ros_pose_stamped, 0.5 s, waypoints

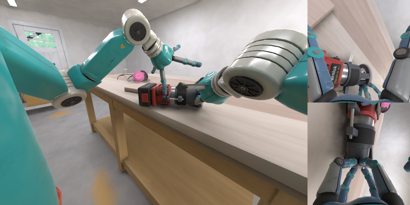R 501 206 1010, 68 60 -43, 68 -29 67, 18, tips 0 -14 121, 11 0 124, 0 17 122, -13 0 123. L 515 334 1073, 82 -4 -57, 57 17 80, 126, tips 0 105 99, 104 0 100, 0 -104 100, -104 0 100. Camera 141 67 1108, 65 68 -35, 72 -69 0
right_pose: {position: {x: 0.5013, y: 0.2057, z: 1.0098}, orientation: {x: 0.601, y: 0.595, z: 0.533, w: 0.031}}
right_gripper: {position: 0.0181}
right_thumb: {thumb_x: 0.0000, thumb_y: -0.0141, thumb_z: 0.1213}
right_index: {index_x: 0.0112, index_y: 0.0000, index_z: 0.1242}
right_middle: {middle_x: 0.0000, middle_y: 0.0174, middle_z: 0.1224}
right_ring: {ring_x: -0.0135, ring_y: 0.0000, ring_z: 0.1229}
left_pose: {position: {x: 0.5145, y: 0.3339, z: 1.0728}, orientation: {x: 0.578, y: 0.672, z: 0.284, w: 0.365}}
left_gripper: {position: 0.1261}
left_thumb: {thumb_x: 0.0000, thumb_y: 0.1049, thumb_z: 0.0990}
left_index: {index_x: 0.1040, index_y: 0.0000, index_z: 0.1002}
left_middle: {middle_x: 0.0000, middle_y: -0.1043, middle_z: 0.0999}
left_ring: {ring_x: -0.1041, ring_y: 0.0000, ring_z: 0.1002}

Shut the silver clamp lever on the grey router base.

right_pose: {position: {x: 0.5012, y: 0.2066, z: 1.0082}, orientation: {x: 0.600, y: 0.599, z: 0.530, w: 0.025}}
right_gripper: {position: 0.0040}
right_thumb: {thumb_x: 0.0010, thumb_y: 0.0060, thumb_z: 0.1083}
right_index: {index_x: -0.0278, index_y: 0.0010, index_z: 0.0872}
right_middle: {middle_x: 0.0020, middle_y: -0.0176, middle_z: 0.0944}
right_ring: {ring_x: 0.0224, ring_y: 0.0010, ring_z: 0.0909}
left_pose: {position: {x: 0.4864, y: 0.3194, z: 1.0788}, orientation: {x: 0.579, y: 0.664, z: 0.291, w: 0.372}}
left_thumb: {thumb_x: 0.0000, thumb_y: 0.1050, thumb_z: 0.0988}
left_index: {index_x: 0.1048, index_y: 0.0000, index_z: 0.0987}
left_middle: {middle_x: 0.0000, middle_y: -0.1052, middle_z: 0.0980}
left_ring: {ring_x: -0.1049, ring_y: 0.0000, ring_z: 0.0986}
